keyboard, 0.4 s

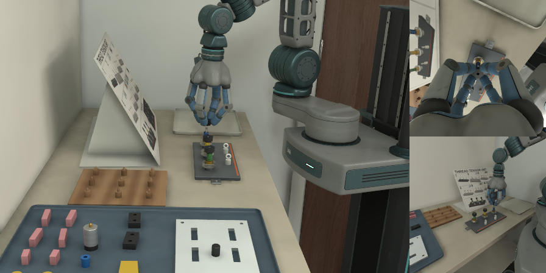R 23 410 1382, -4 100 -1, 92 3 -40, 20, tips 0 -19 157, 20 0 157, 0 20 157, -19 0 157. Base. Camera 504, 1 32 95, 100 -4 0

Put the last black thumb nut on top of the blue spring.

> f6 w1 x15
